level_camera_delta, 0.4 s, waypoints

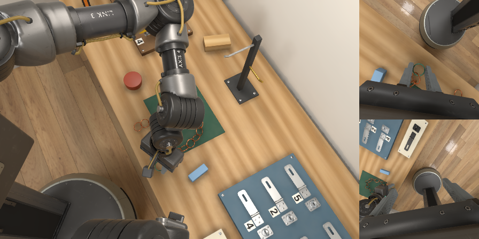R -24 628 -7, 0 100 0, -29 0 -96, 110. L -57 903 231, -13 98 -16, -79 0 61, 28. Camera 1740, 0 92 38, 100 0 0

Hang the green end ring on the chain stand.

R500452500 L500451500500500500473
